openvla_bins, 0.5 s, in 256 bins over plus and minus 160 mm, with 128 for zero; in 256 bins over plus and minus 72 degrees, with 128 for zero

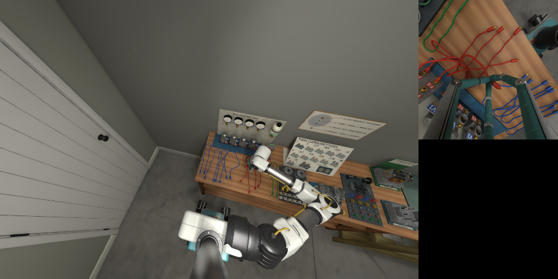R 324 215 1087, 3 45 89, -100 8 -1, 0, tips 0 -3 199, 9 4 200, -4 3 199. Base. Camera 1184, 0 -51 -86

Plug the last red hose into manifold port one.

165 110 139 136 155 184 62 128 128 128 128 128 128 128 128 128 128 128 128
